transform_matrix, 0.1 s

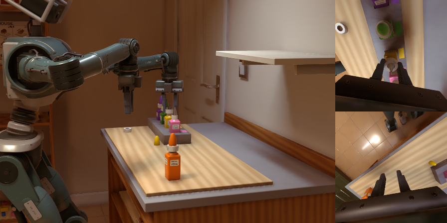R 371 -263 1050, 0 1 -100, 21 98 1, 31. L 545 67 989, 1 0 -100, 96 -28 1, 33. Base. Camera 358 -1782 1320, 9 98 -18, 100 -10 0
right matrix: -0.977 0.214 0.003 0.371 0.214 0.977 0.005 -0.263 -0.001 0.006 -1.000 1.050; gripper: 0.031
left matrix: 0.280 0.960 0.007 0.545 0.960 -0.280 -0.002 0.067 0.000 0.007 -1.000 0.989; gripper: 0.033
base: 0.000 0.000 0.000

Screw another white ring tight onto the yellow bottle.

right matrix: -0.977 0.214 0.003 0.371 0.214 0.977 0.005 -0.264 -0.002 0.006 -1.000 1.050
left matrix: 0.698 0.716 0.007 0.545 0.716 -0.698 0.000 0.067 0.005 0.005 -1.000 0.989; gripper: 0.027
